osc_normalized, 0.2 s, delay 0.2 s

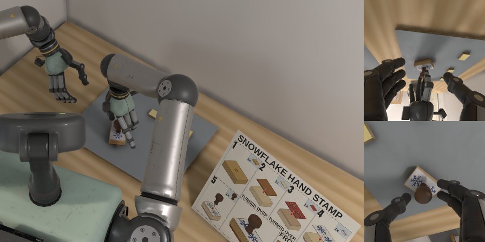R 560 30 85, 0 0 -100, -51 -86 1, 47, tips 0 -33 145, 23 31 146, 0 31 146, -23 103 129. L 589 185 144, -10 -56 -82, 98 -19 1, 68, tips 0 44 145, 23 -42 147, 0 -42 146, -23 -42 147. Base. Camera -543 -383 1603, 61 12 -78, 32 -94 10

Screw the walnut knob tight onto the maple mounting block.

[0.002, -0.014, -0.001, 0.006, 0.005, 0.649, 0.26, 0.000, 0.000, 0.000, 0.000, 0.000, 0.000, 0.000, 0.000, 0.000, 0.000, 0.000, 0.000, 0.000, 0.000, 0.000, 0.000, 0.000, 0.000, -0.08, 0.000, 0.000, 0.000, 0.000, 0.000, 0.000, 0.000, 0.000, 0.000, 0.000, 0.000, 0.000, 0.000, 0.000, 0.000]
